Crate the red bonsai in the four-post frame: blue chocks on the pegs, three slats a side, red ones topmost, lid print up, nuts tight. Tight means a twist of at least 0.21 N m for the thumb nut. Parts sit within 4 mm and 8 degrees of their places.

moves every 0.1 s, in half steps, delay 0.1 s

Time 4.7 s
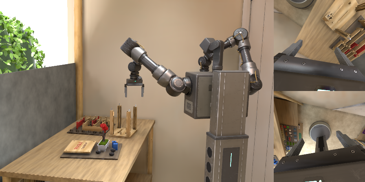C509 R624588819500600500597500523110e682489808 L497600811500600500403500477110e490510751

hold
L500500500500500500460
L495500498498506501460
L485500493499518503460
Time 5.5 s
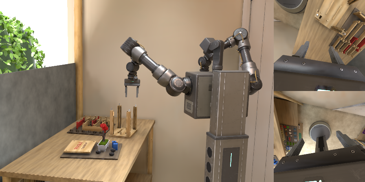C509 R624589819500600500597500523110e682489808 L491600809497600498400497501068e491509751

L463500488497540508500
L463500488497540508500
L465500486497540508500
L464498484498538507500
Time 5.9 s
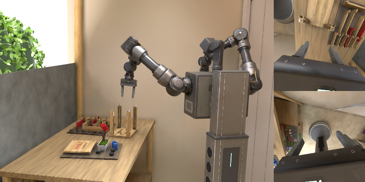C509 R624589819500600500597500523110e682489808 L483600806491600497405493529068e491508749

L463496482498538507500
L466492477499538509500
L465490470497540510500
L466486466498540511500
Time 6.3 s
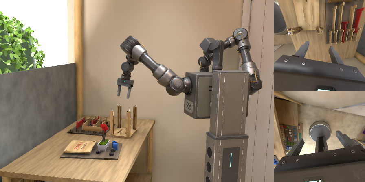C509 R624589819500600500597500523110e682489808 L476599802485599499417488554068e490507744

L464484462500538511500
L467482457500538511500
L467478453501538513500
L468474448501538513500
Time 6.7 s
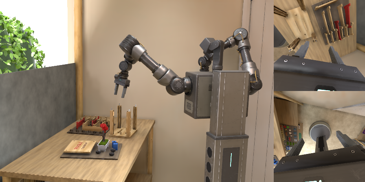C509 R624589819500600500597500523110e682489808 L469595793478597504436482574068e489506732

L468472444501538513500
L470470443502538512500
L469470441503536514500
L469470441505536513500
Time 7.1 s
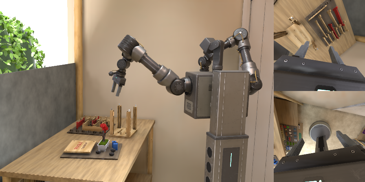C509 R624589819500600500597500523110e682489808 L462589782472595513459476588068e488508713

L471470440505538513500
L471470440504538511500
L472470442504538511500
L472470442506538511500
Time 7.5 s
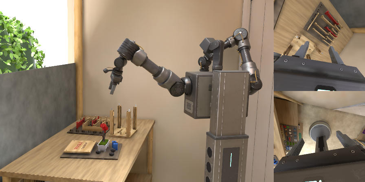C509 R624589819500600500597500523110e682489808 L456583770469592525486470594068e490514693

L472470444507538512500
L472470444508536510500
L474470443508536510500
L474470443508538510500
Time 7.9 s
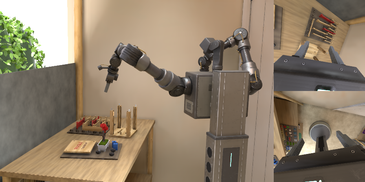C509 R624589819500600500597500523110e682489808 L451577758471588538513464592068e495521675

L474470443508538510500
L475470445509538507500
L482476458508530505500
L490488478
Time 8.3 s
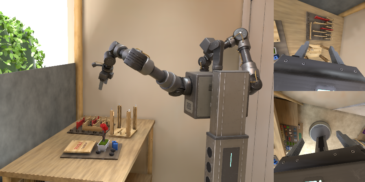C509 R624589819500600500597500523110e682489808 L446572748477583550538460583068e501526665

hold
hold
hold
hold
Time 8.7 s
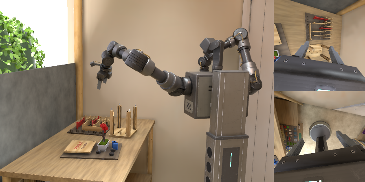C509 R624589819500600500597500523110e682489808 L446571747478583551539460583068e501526664

L500498496500502500500
L492488478503514503500
L484478457508528503500
L479472444510538505500
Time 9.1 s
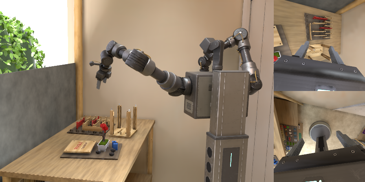C509 R624589819500600500597500523110e682489808 L444570744480582553545459580068e502526664

L479476439511538507500
L482486436510538509500
L486498435508538510500
L491510431506538511500
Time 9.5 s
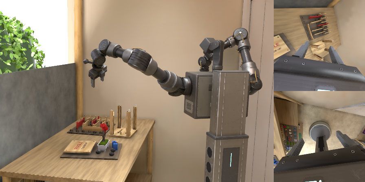C509 R624589819500600500597500523110e682489808 L440566732492577563566457561068e505525661

L496522427507538512500
L501540423506536517500
L506556419507534519500
L513572420506530521500
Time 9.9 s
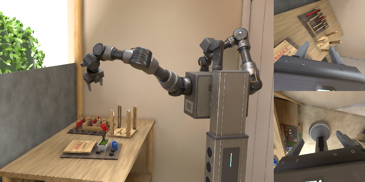C509 R624589819500600500597500523110e682489808 L440574715503573568585463537068e507524660

L516580423507524523500
L519584426507522523500
L520584428508520521500
L519584431510520520500
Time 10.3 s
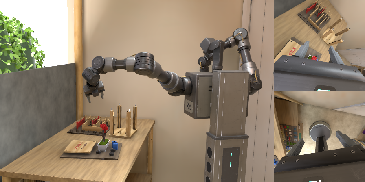C509 R624589819500600500597500523110e682489808 L443590700503570571595475521068e512531652

L519586431512518519500
L519584431512518519500
L521584430513518517500
L521584430513516517500
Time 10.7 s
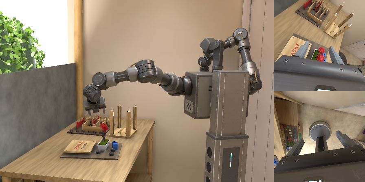C509 R624589819500600500597500523110e682489808 L447608685504563577599487506068e513541648

L519584433514516514500
L521582432516516513500
L520584435517516511500
L519584444514514510500
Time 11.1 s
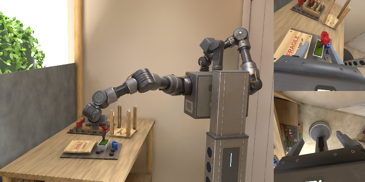C509 R624589819500600500597500523110e682489808 L451625671507555584600496494068e509554647

L516584462511512507500
L510572488
L507556506503502501500
L504532509
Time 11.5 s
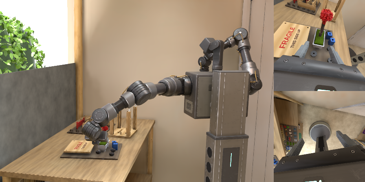C509 R624589819500600500597500523110e682489808 L454640667510550586599500489068e505568648

hold
hold
hold
hold
L501510513
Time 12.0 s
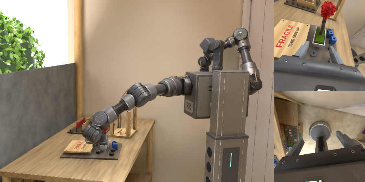C509 R624589819500600500597500523110e682489808 L454641668510550586599500489068e505569649

L501522525499502498500
L502528533
L502528533
L502526529
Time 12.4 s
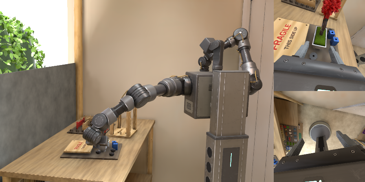C509 R624589819500600500597500523110e682489808 L454646673511550586599499488068e504571649

L503520525
L503512514
hold
hold
